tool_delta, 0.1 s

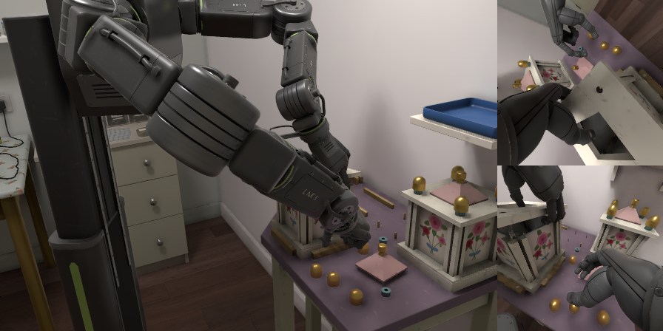R 143 462 730, -26 87 42, 90 6 43, 33, tips 12 17 105, 20 62 105, 5 62 105, -8 34 56, -17 33 50. L 150 395 878, 8 80 59, -63 -42 65, 40, tips 13 -11 104, 19 -59 104, 5 -68 105, -8 -34 56, -18 -33 50. Base. Camera 555, -2 37 93, 100 6 0

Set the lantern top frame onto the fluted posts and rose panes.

R500499500500500500501t500500500i500500500m500500500r500500500l500500500 L501502495501500500498t500498500i501493501m500501500r499500500l500499500 B500500500
